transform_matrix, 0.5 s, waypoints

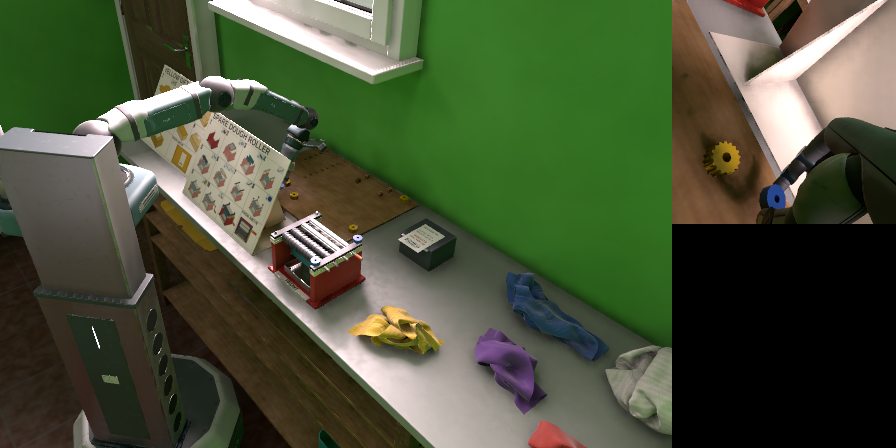R 464 -355 899, 9 19 -98, -90 43 0, 10, tips 15 28 124, 15 62 126, 6 44 72. Base. Camera -1051 -747 1890, 80 11 -59, 15 -99 2
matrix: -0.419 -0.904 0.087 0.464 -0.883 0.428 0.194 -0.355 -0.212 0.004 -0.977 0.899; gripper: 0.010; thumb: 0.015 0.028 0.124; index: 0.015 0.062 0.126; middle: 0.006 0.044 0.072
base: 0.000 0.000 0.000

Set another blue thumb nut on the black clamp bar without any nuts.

matrix: -0.192 -0.938 0.289 0.434 -0.929 0.268 0.254 -0.401 -0.316 -0.220 -0.923 1.006; gripper: 0.000; thumb: 0.016 0.038 0.122; index: 0.017 0.054 0.123; middle: 0.007 0.044 0.066
